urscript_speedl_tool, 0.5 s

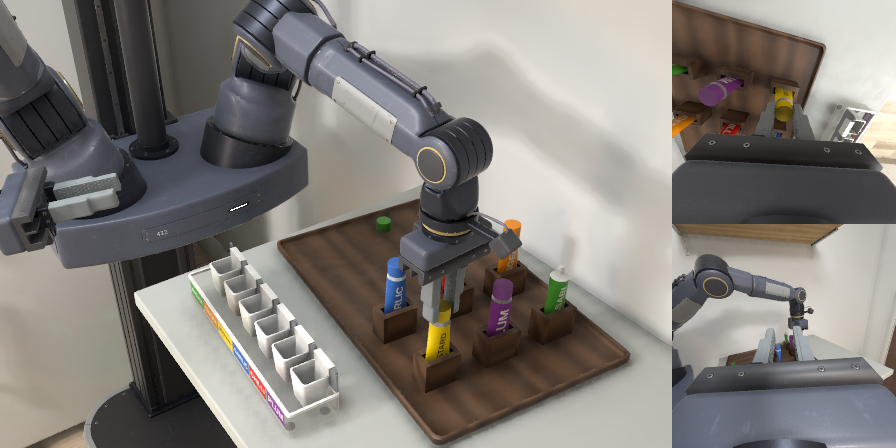R -271 465 778, 98 -15 15, 15 0 -99, 26. L 125 648 784, 0 100 1, -81 0 -58, 25. Base. Camera 782, -1 55 83, 100 2 0

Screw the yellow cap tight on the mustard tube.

speedl(in_tool([0.000, 0.000, 0.000, 0.00, 0.00, 0.00]), a=5) # right
rq_move(196) # right
speedl(in_tool([0.000, 0.000, 0.000, 0.01, 0.01, 1.46]), a=5) # left
rq_move(205) # left
set_base([0.000, 0.000, 0.000])
